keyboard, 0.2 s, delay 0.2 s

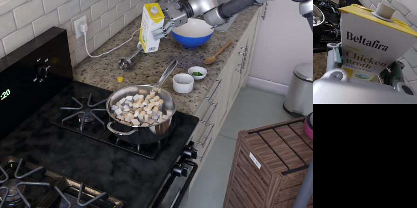R -7 642 1356, -90 36 -24, -36 -32 88, 85. Camera 879, 1 61 79, 100 -2 0

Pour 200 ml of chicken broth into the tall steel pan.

> a11 r2 s45 i5 e1 j2 x5
